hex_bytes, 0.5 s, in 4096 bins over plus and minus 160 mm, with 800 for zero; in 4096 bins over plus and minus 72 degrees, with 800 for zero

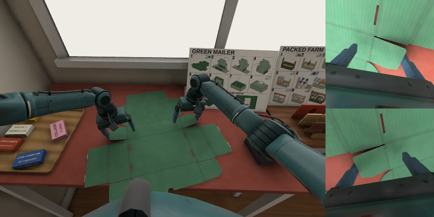R 110 542 483, -17 98 -5, -96 -17 -24, 104. L -186 544 409, 15 99 4, -96 16 -24, 104. Base. Head -8 44. Camera 572, 0 70 72, 100 0 0

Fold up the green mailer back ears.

8048847047A98038010E77FC7816FE8598047FF0EE800800800800800
